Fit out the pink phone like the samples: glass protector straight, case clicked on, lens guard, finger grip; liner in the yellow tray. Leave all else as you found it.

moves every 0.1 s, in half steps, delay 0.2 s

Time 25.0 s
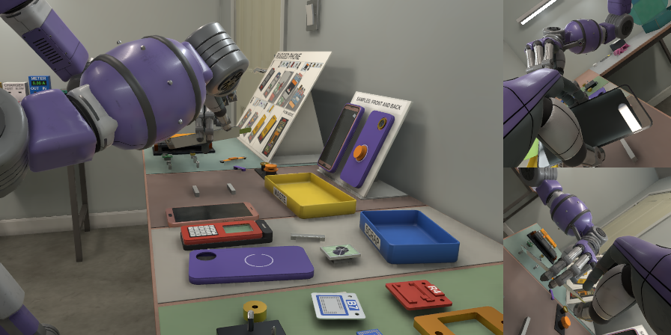C514 R488524454519576562475442578010t515529625i515565625m506544574r490541566e435521363 L477540473502584447494554584053t515486624i524415625m506421624r490457556e406517526

R530488542523494515500 L499490511483506498500
R522504545513496510500 L499494508487504500500
R512518542507498505500 L499496506490502501500
R504524533
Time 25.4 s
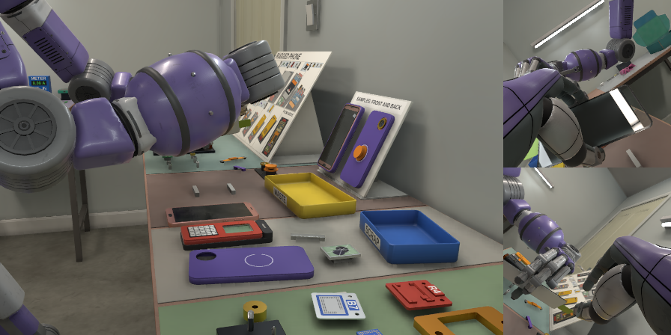C514 R495520463507565576479426565010t515529625i515565625m506544574r490541566e440522375 L476538475501576435499565576053t515486624i524415625m506421624r490457556e407517525

R502520524
R502512514
hold
hold
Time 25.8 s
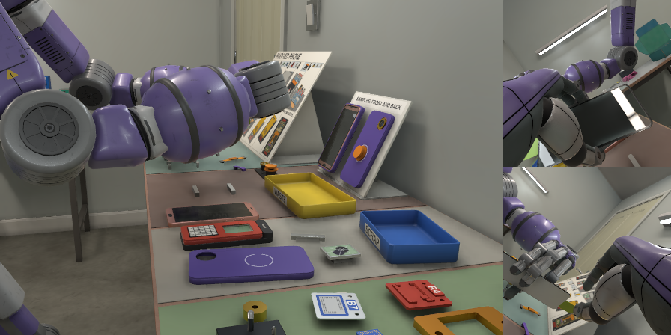C514 R496524470505564577480425563010t515529625i515565625m506544574r490541566e441523380 L476537476500574433499567574053t515486624i524415625m506421624r490457556e407518524

hold
R501510507498502501500t500503499i500497500
R503520519500504503500t501507498i501496499r500500499
R502526524500504503500t500502499i500499500r501500500
R502526524498502501500t500503499i500498499
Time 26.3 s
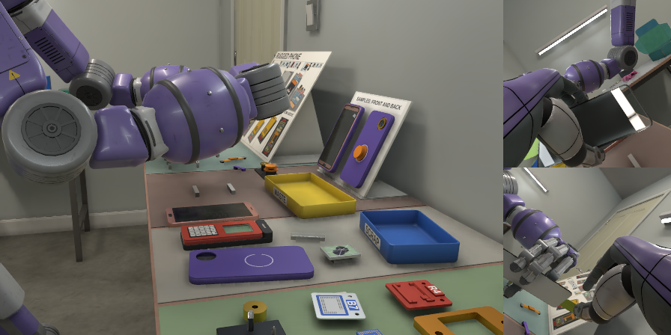C514 R496526471506564576481426564008t515531624i515563625m506544574r490541566e440523381 L476537476500574433499567574053t515486624i524415625m506421624r490457556e407518524

R501522523t501508498i501492498m500500498r500500498
R501514517t501515495i502485495m500500497r500500497
R501508510t501515495i502485495m500500497
Rt499493502i498507502m500500502r500500502
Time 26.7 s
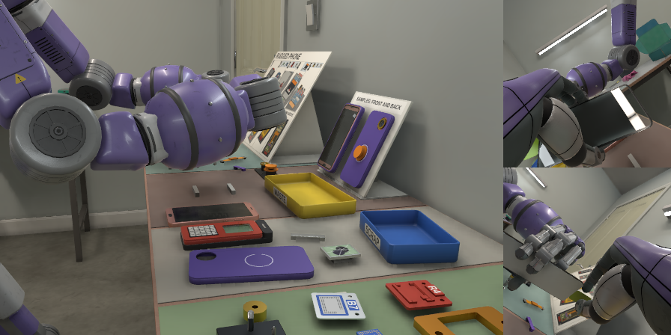C514 R496531476506565576482426564000t516538623i516557624m506544573r490541565e440524385 L476538476500574433499567574053t515486624i524415625m506421624r490457556e407518524

R500500500t499488504i498510504m500500502
Rt500494502i499506502m500500502
Rt501511497i502489497m500500499r500500498
Rt503526490i505476490m500500497r500500497
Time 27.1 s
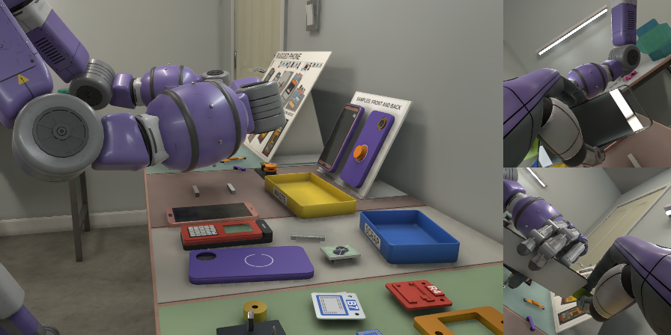C514 R496531477506565576482426564003t515534624i516560625m506544573r490541566e440524385 L476538476500574433499567574053t515486624i524415625m506422624r490457556e407518524

Rt500502501i500499501m500500501r500500501
Rt500498501i500502501r500500502
Rt501509496i502491496m500500499r500500499 Li498508500m500501501
Rt502522490i504478490m500500497
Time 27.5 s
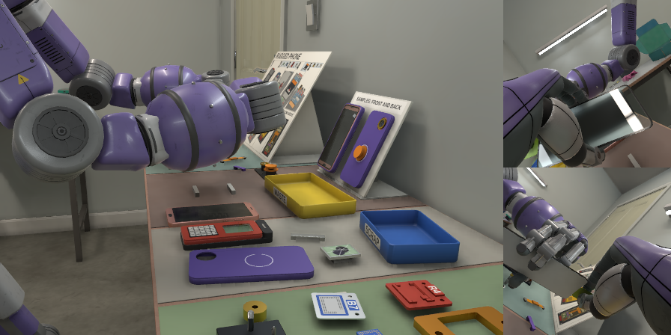C514 R496531477506565576482426564000t516541623i516554624m506544573r490540565e440524385 L476538476500574433499567574053t515486624i524415625m506422624r490457556e407518524

Rt502523489i504478489r500500497
Rm500500497r500500497
Rm500500497r500500497
Rt503522490m500500497r500500497
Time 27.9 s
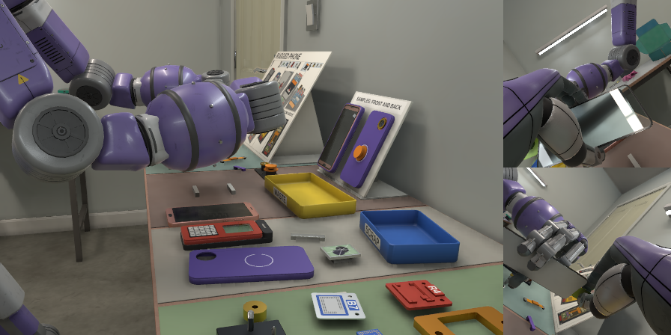C514 R496531477506565576482426564000t516542622i517552624m506544571r490541563e440524385 L476538476500574433499567574053t515486624i523415625m507421625r490457556e407518524

Rm500500497r500500497
hold
Rm500500497r500501498
hold
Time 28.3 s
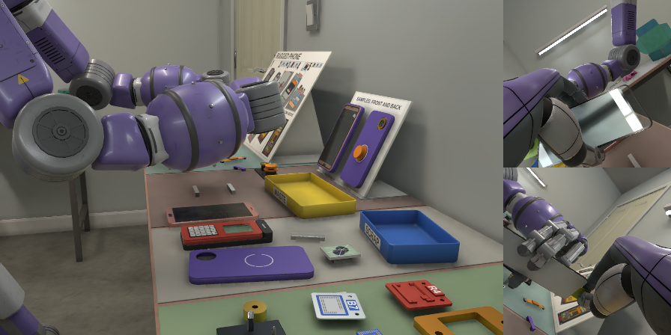C514 R496531477506565576482426564000t516543622i517552624m506544567r490541559e440524385 L476538476500574433499567574053t515486624i523415625m507421625r490457556e407518524

R502500499m500500497r500501498
R507500499 Lm500503499
R513500500
R516498500m500501499r499501499
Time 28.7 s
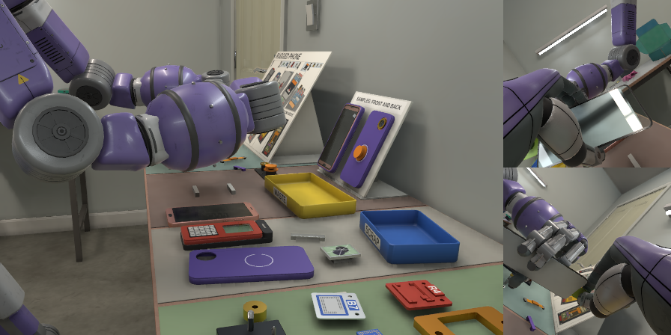C514 R496531477506565576482426564000t516543623i517552624m506544564r490542557e440524386 L476538476500574433499567574053t515486624i523415625m507421625r490457556e407518524

R516498500 L500500500
R517498499
R517498499
R508498501498500501500
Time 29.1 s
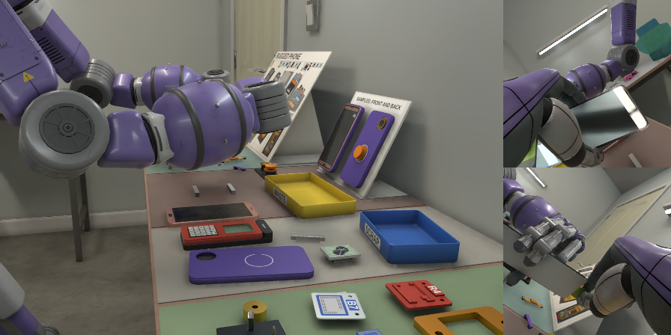C514 R499531477506565576482426564000t516543623i517552624m506545563r489543555e442523387 L477537476500574433499567574052t514486624i523415625m506422624r490457556e408517524

hold
hold
R513498500 L486502499
R527496501 L472504497
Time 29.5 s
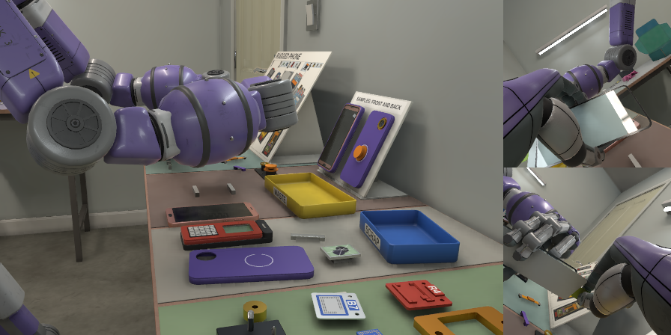C514 R501531477506565576483426565000t516543623i517552624m506545563r489543555e443522387 L476537476500574433499567574052t514486624i523415625m507422624r490457556e407517524

R544492503 L457508499
R552492503 L449510498
R552492503 L446510498
R545494501 L453508497
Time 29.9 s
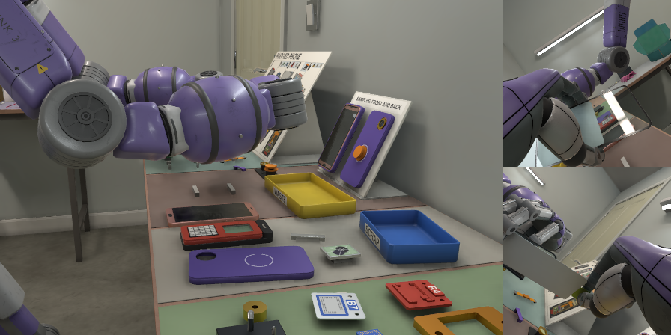C514 R507530477506565576483426565000t516543623i517552624m506545563r489543555e450518391 L470539475500574433499567574052t515486624i523415625m507422624r490457556e399520526

R529498494500508500500 L472504497
R517504486500518503500
R508510475499528506500
R508510472501532507500 Li501507500m499501500
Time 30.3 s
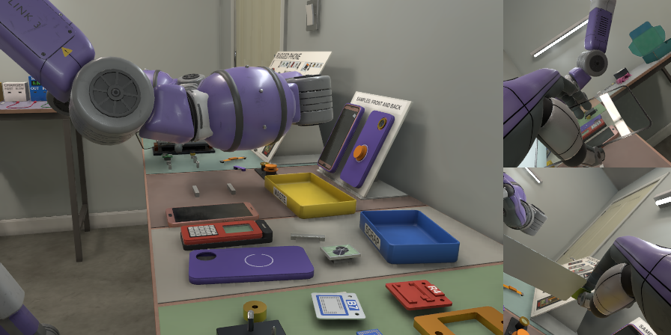C514 R515529477508565576485426565000t516543623i517552624m506545563r489543555e452516393 L462540475501574433499567574052t515486624i523415625m507422624r490457556e393522527

R508514470501536507500
R510514468501536507500e455528462
R509512467502538509500
R509512467502538509500
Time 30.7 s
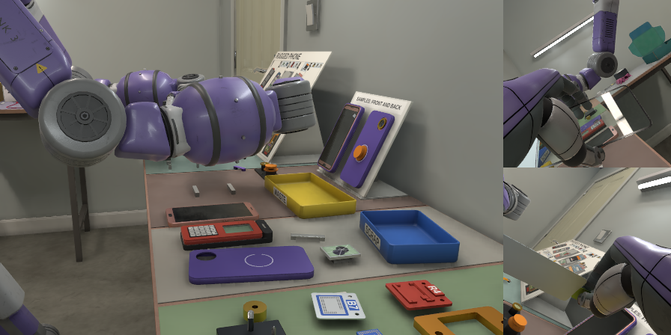C514 R518531471522566572505425566000t516543622i517552624m506545563r489543555e443522386 L462540475500574433499567574052t515486624i524415625m506422624r490457556e393522527

R510512468502538509500
R511514470499536508500
R510514471499538508500
R510512471501536507500
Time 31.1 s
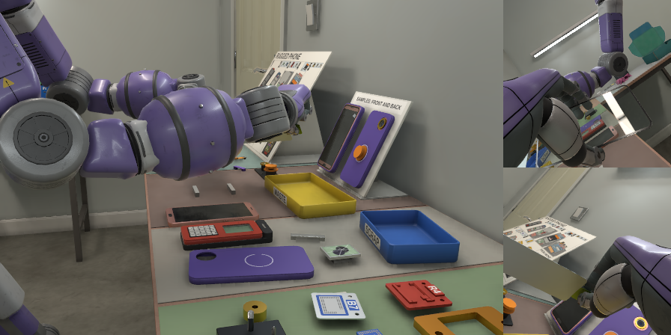C514 R521534463538568563530426561000t516543622i517552624m506545563r489543555e435526380 L462540475500574433499567574052t515486624i524415625m506422624r490457556e393522527

R508510470502536509500
R511510470502538509500
R511512470501538507500
R511514470501538507500e449522564
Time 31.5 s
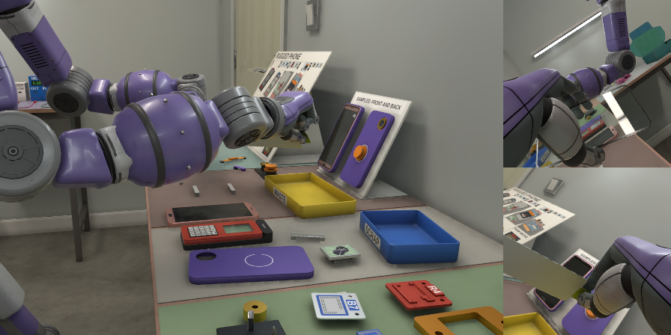C514 R523536457548569554547428551000t516543622i517552624m506545563r489543555e426530381 L462540475500574433499567574052t515486624i524415625m506422624r490457556e393522527

R511514470501538510500e454516567
R513512471499538508500e458510574
R513514471499538508500e462506579
R511514470499538508500e467500582
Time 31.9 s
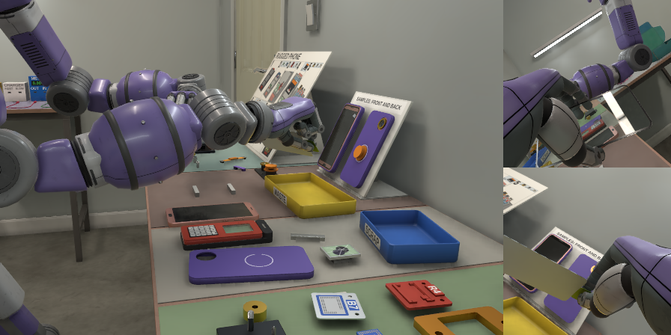C514 R526539450556572541563431536000t516543622i517552624m506545563r489543555e416534394 L462540475500574433499567574052t515486624i524415625m506422624r490457556e393522527

R511518470499536508500e474496579
R511520473501534507500e479490575
R510530478501530507500e487488563
R509536482499526506500e491488549
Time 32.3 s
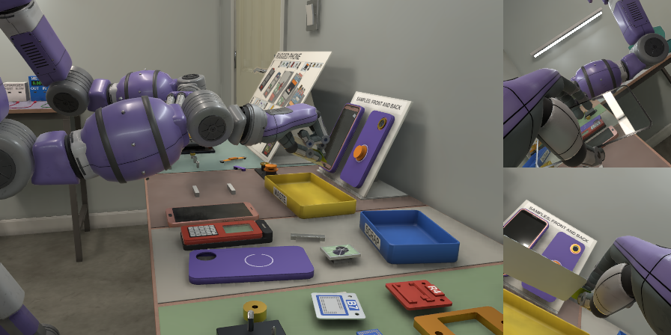C514 R529542443560575525574435517000t516543622i517552624m506545563r489543555e410533410 L462540475500574433499567574052t515486624i524415625m506422624r490457556e393522527

R505546491498516504500e497496521
R502546496e500502497
R502542499e501504489
R500528500t503516493i503484492e502502490
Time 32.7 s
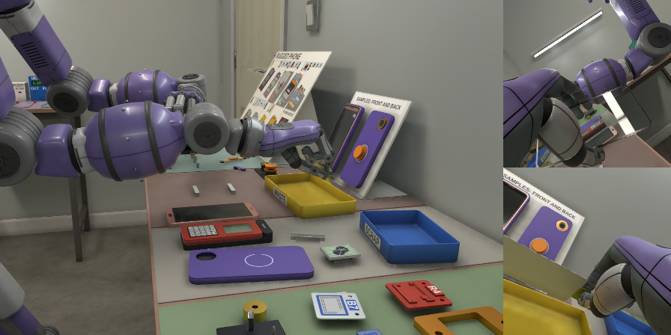C514 R530551440561578516578438505000t516543622i517552624m506545563r489543555e409532415 L462540475500574433499567574052t515486624i524415625m506422624r490457556e393522527

R500514500t501506498i501494498e501500494
Rt500499500i500501500e500500497
Rt500499500i500501500
Rt500498500i500502500
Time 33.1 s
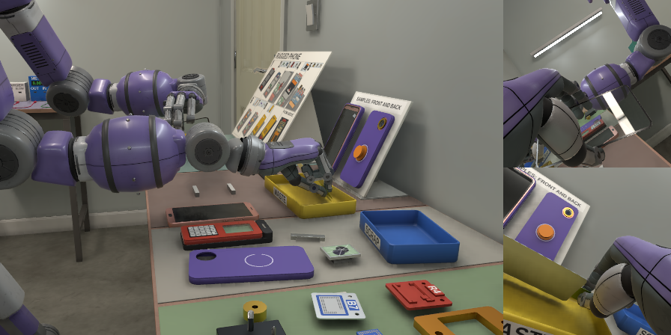C514 R530556439561578516578438506000t515542623i517553624m506545563r489543555e410532413 L462540475500574433499567574052t515486624i524415625m506422624r490457556e393522527

R500500500t500498500i500502500
Rt500493500i499506500m500500502r500499502
Rt500488501i499511501r500499505
Rt500489501i499510501m500499507r501497506
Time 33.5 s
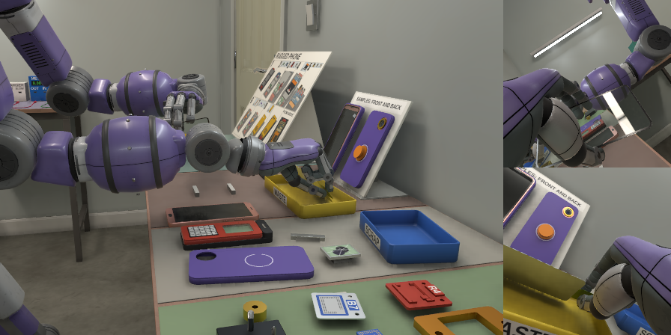C514 R530556439561578516578438506000t515539623i517555624m506545563r489543555e410532413 L462540475500574433499567574052t515486624i524415625m506422624r490457556e393522527

Rm500497506r501498506
Rt500497501m500499507r500499505
Rt500498500i499501500m500500505r500500504
R502498499t500499500
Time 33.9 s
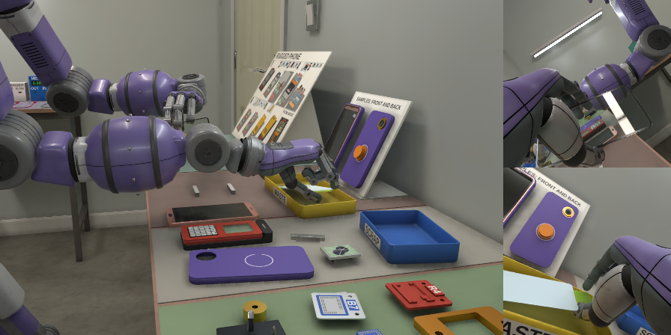C514 R530556439561578516578438506011t515528624i516566625m507543569r490540562e410532413 L462540475500574433499567574052t515486624i524415625m506422624r490457556e393522527

R504494489e504504483 Li498507500m501502500
R505486478m500500501e507506465 L502500499
R507476471e510508455 L505502488504500502500
R503468472t500496500i500504500e509508451 L511506473511498504500
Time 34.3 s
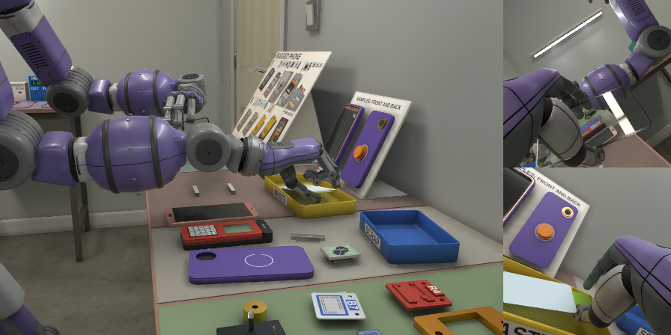C514 R531554437561578516578438506013t515527624i515567625m507543573r490540566e410533410 L462540475500574433499567574052t515486624i523415625m507422625r490457556e393522527

R481468471498498501500t500491500i500509500e491510440 L520510455518494509500
R457470471496494498500t500486500i500514500e473510418 L527510441522492510500
R448478465490486498500t500483500i500517500e475504383 L530512430526490512500
R448484460483478496500t500482500i500517500e484492359 L534514422530490514500
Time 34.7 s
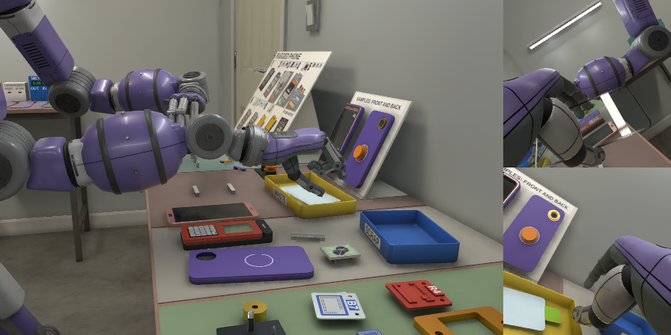C514 R529549432561578516578438507022t515521624i515573625m507543574r490540566e409535397 L465542468498580440494560580052t515486624i523415625m507422625r490457556e397522525

R454488460479472497500t500484500i500515500e496478360 L536514418533490514500
R459490464479470497500 L536514421530490514500
R461490465479470497500i500505500 L532516426529490513500
R461492465481472495500 L532516432526490512500
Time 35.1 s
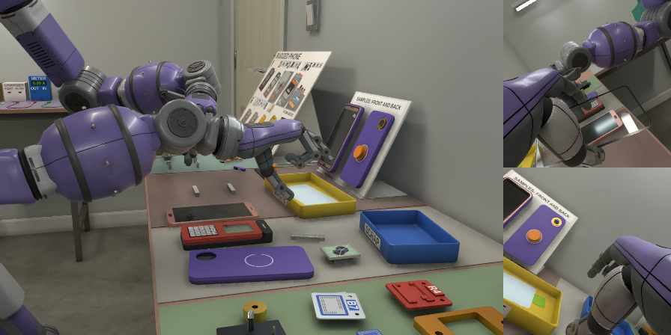C514 R519545424560578516574438526053t515500624i515594625m507543574r490540566e407532370 L472545453493591458483540590052t515486624i523415625m507422625r490457556e408521518

R463492468482474497500 L528516437525490511500
R467492470483476498500 L523518447520492509500
R471490475485478497500 L518524459516494507500
R474492478487480497500 L512528474511496504500
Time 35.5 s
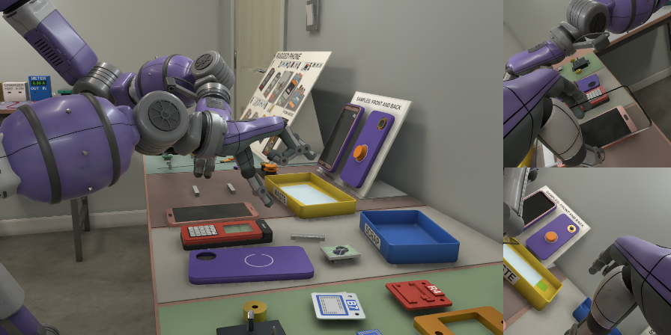C514 R510543417560579516564441549058t515497624i515597625m507543574r490540566e408521349 L478549440486596475474521594052t515486624i523415625m507422625r490457556e419518508

R479494481487484497500 L507528486
R482496484489486499500 L502524496
R487498487492490499500 L500514500500500500500
R489498491496492498500
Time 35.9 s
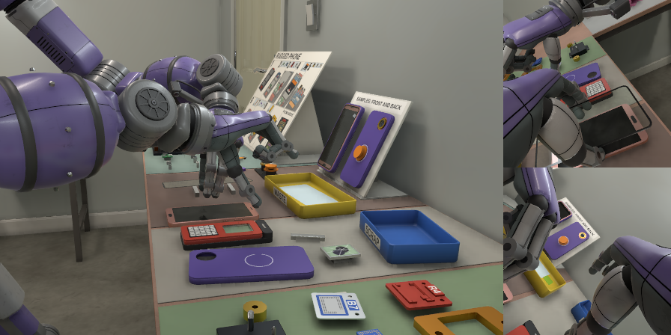C514 R505542412559579516556445562058t515497624i515597625m507543574r490540566e409511338 L480554435484597481471514595052t515486624i523415625m507422625r490457556e421518504

L500500500
hold
hold
R492500499496496501500 L504510502i501507500
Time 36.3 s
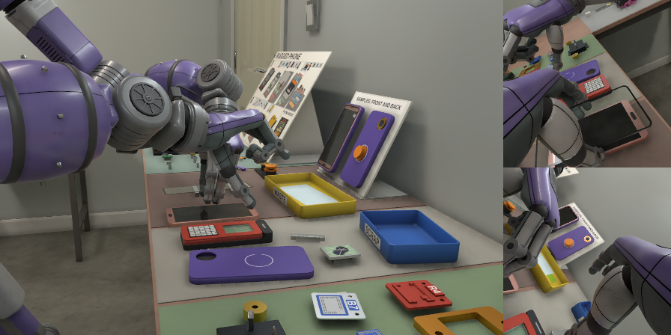C514 R504541411559579517553447566058t515497624i515597625m507543574r490540566e410508335 L480556435484597481471514595052t515486624i523415625m507422625r490457556e421518504

R483500498492490499500 L507522502500502503500
R472502497487482497500 L506524501
R463504497485476497500 L503518500
R456502497480474498500 L500510500
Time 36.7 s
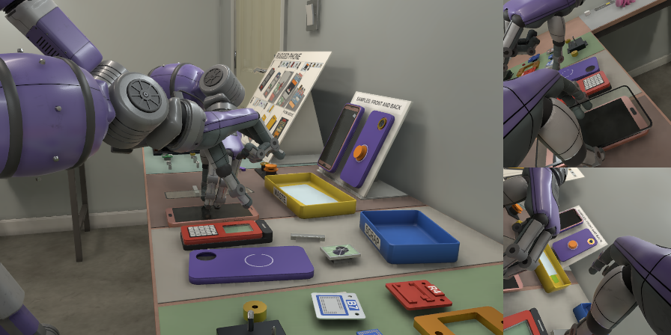C514 R500542411558579517547450573058t515497624i515597625m507543574r490540566e410504331 L481559435482597481472514595052t515486624i524415625m507422625r490457556e421518503

R451504497479472497500 Lt501493500i499505500
R449504498478470495500 L500502500500500497500t500498500i500502500m500501500
R450504500478470495500 L502500499503500495500t500501500i500499500m500499500
R450506503479470497500 L500500497502500493500
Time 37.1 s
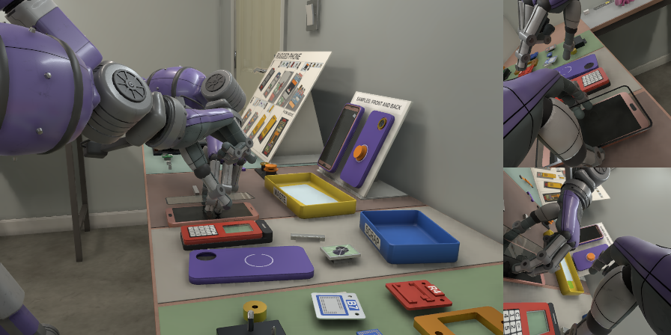C514 R489542410558580516527463589058t515497624i515597625m507543574r490540566e413491324 L481560435484597481472514595054t515487624i524415625m507422625r490457556e421518503

R450508505477470498500 L500500497502500493500
R448508510476470496500 L499502498502502493500t500499500i500499500m500499500
R449508511478470495500 L500500497504502492500t500501500m500498500
R449512517479472497500 L500500497504502492500
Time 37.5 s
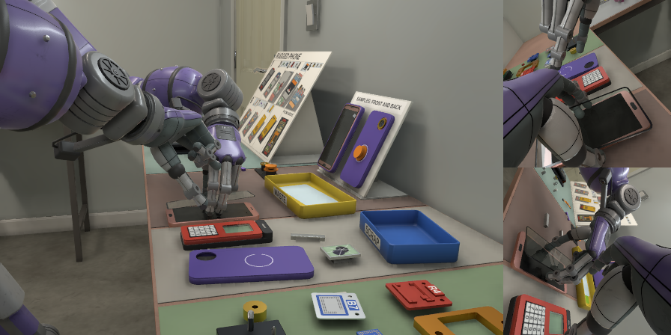C514 R478544411557581515506477597058t515497624i515597625m507543574r490540566e419479321 L482561435489598483474513596057t514489624i524413625m507421625r490457556e420519503

R451512520480474498500 L500500497502500493500t500502500i500498500m500497500
R454512520483476498500 L499500498502500493500m500498500
R459512519485478497500 L500500497504502492500i500499500
R464510517487482497500 L500500497504502492500i500501500
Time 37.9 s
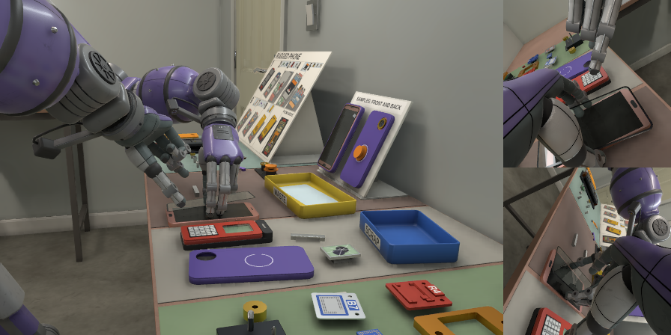C514 R470546415556582515489490599058t515497624i515597625m507543574r490540566e423476321 L482561434493599485475513596061t514490624i524411625m507418625r490457556e419519504

R472508513489486499500 L500498497502500493500t500502500i500501500m500496500r500501503
R478506511492488499500 L500500500503500495500i500502500r500502504
R485504510494492499500 L500500500503502495500
L500500497504502492500r500501502
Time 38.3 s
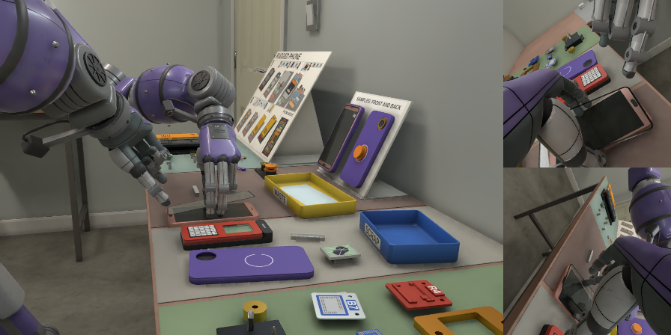C514 R463548418556582514477498597058t515497624i515597625m507543574r490540566e425478322 L482561434498599488476511596064t514492624i524412625m507414625r490458559e419520504

R497500503 Lt500502500i500499500m499498500r500501502
L500500497502500496500r500501504
Lr500501504
Lm500499501r500500504
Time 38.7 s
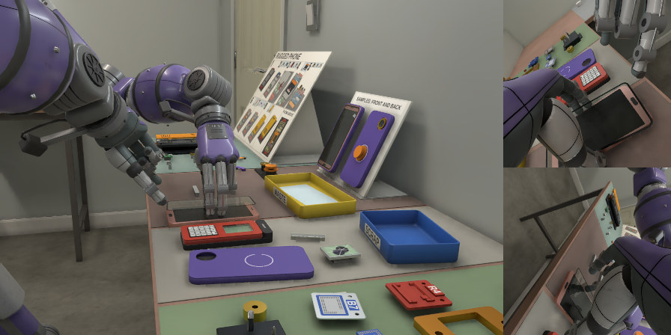C514 R462548418556582514477499597058t515497624i515597625m507543574r490540566e425479323 L482560434502599489477511597066t514493624i524412625m506413625r490459562e418520504

L500500497t501502500i499499500m500498501
hold
R500500500500498500500 L500500497501500502500
Lt500501500m500499500
